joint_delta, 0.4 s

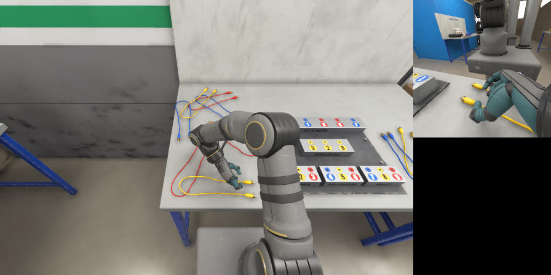R joints -3 47 27 98 -29 100 -118, 338 33 34, 0 -74 -67, -100 0 0, 18, tips 13 18 90, 14 61 92, 6 37 62. Torso joints 523. Base. Head 0 50. Camera 17 160 651, 64 0 -77, 0 -100 0

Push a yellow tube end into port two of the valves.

R527527475511492458504501t500500500i500500499m500500500 B500500500
